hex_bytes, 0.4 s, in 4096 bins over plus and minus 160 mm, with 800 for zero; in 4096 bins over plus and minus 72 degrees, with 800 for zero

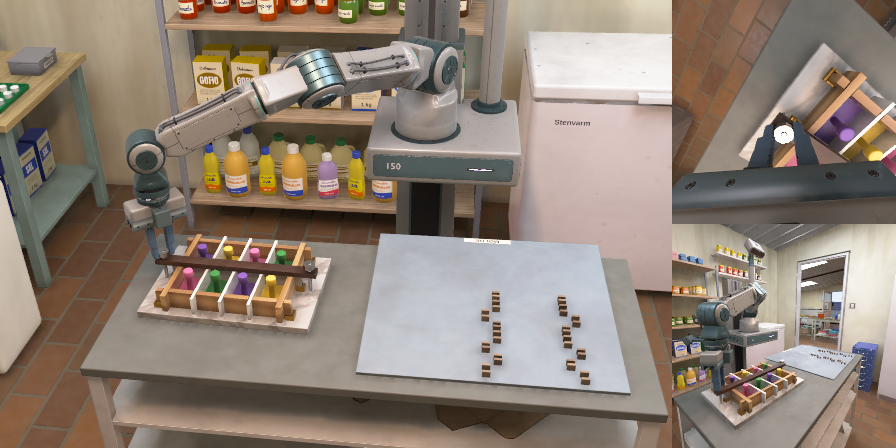R -380 924 1372, 0 100 0, 86 0 52, 22. Base. Camera 1009, -2 54 84, 100 3 0

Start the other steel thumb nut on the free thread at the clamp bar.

8008008008037FECF2FFF800800800
